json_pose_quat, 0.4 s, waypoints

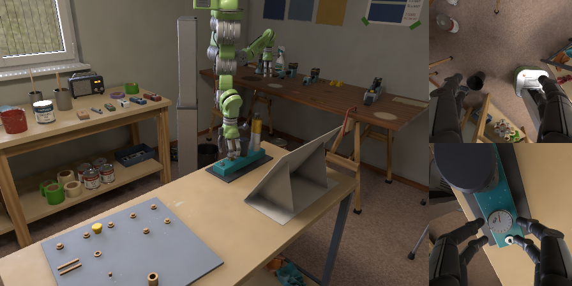R 82 -492 89, 0 0 -100, 40 -92 0, 54, tips 18 -35 147, 18 35 146, -18 31 146, -18 -31 146. L 415 456 233, 0 0 -100, 0 -100 0, 126, tips 18 74 147, 18 -74 147, -18 -74 147, -18 74 147. Base. Camera -44 -1734 751, 4 90 -44, 100 -4 2
{"right": {"position": [0.082, -0.492, 0.089], "rotation": [0.000, 0.979, 0.203, 0.000], "gripper": 0.054, "thumb": [0.018, -0.035, 0.147], "index": [0.018, 0.035, 0.146], "middle": [-0.018, 0.031, 0.146], "ring": [-0.018, -0.031, 0.146]}, "left": {"position": [0.415, 0.456, 0.233], "rotation": [0.000, 1.000, 0.000, -0.001], "gripper": 0.126, "thumb": [0.018, 0.074, 0.147], "index": [0.018, -0.074, 0.147], "middle": [-0.018, -0.074, 0.147], "ring": [-0.018, 0.074, 0.147]}, "base": [0.000, 0.000, 0.000]}

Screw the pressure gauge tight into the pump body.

{"right": {"position": [0.082, -0.493, 0.089], "rotation": [0.000, 0.977, 0.215, -0.001], "gripper": 0.049, "thumb": [0.018, -0.031, 0.147], "index": [0.018, 0.032, 0.146], "middle": [-0.018, 0.031, 0.147], "ring": [-0.018, -0.031, 0.147]}, "left": {"position": [0.416, 0.456, 0.233]}}
